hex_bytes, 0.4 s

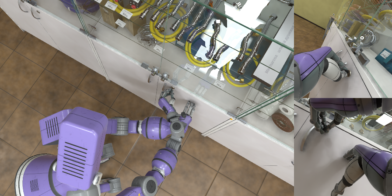R 215 1474 294, 24 66 71, 38 -74 55, 96, tips 15 -12 123, 21 106 124, 4 107 125, -12 106 121. L 128 1368 376, 37 42 83, 91 3 -42, 0, tips 14 -42 123, 22 -54 126, 5 -56 126, -13 -48 121. Camera 1678, 0 97 24, 100 0 0

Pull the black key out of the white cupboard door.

7FF8008008008008000008008008008008008007FE7F880F8008008008037B5810800800800FFF8008008008047ED8097FC7E6811800800800
